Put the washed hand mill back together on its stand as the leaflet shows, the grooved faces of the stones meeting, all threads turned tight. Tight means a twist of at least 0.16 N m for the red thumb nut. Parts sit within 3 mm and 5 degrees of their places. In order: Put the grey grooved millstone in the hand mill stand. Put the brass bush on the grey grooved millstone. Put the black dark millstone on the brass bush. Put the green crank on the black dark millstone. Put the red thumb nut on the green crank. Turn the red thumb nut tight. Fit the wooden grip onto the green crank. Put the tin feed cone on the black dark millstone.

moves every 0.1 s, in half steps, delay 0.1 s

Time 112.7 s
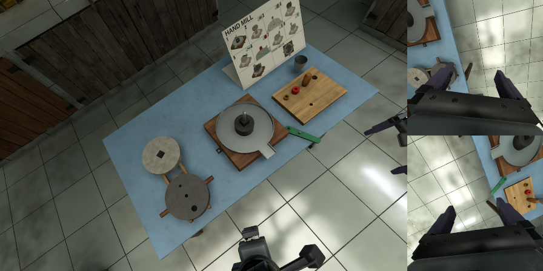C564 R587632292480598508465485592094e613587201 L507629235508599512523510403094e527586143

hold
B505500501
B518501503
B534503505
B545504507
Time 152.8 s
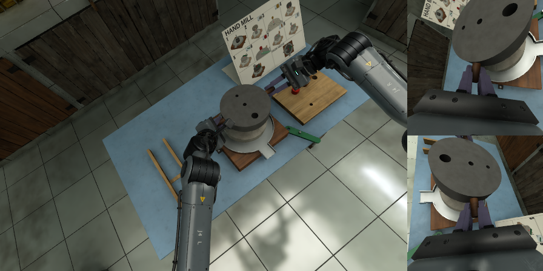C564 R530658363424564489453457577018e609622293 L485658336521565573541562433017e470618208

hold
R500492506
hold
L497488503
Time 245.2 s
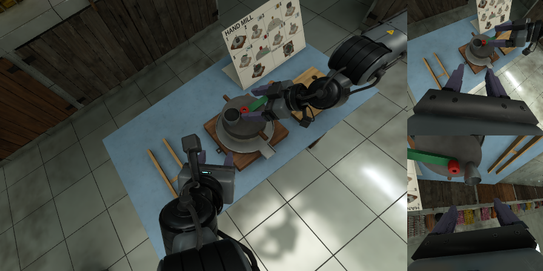C564 R510633335426559532460499408082e624578357 L487606286508573567599501487049e515553170

hold
hold
hold
hold
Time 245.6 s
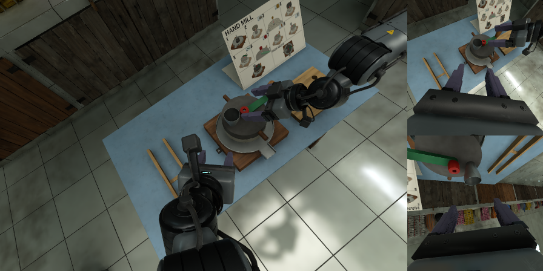C564 R510633335426559532460499408082e624578357 L487606286508573567599501487049e515553170

done
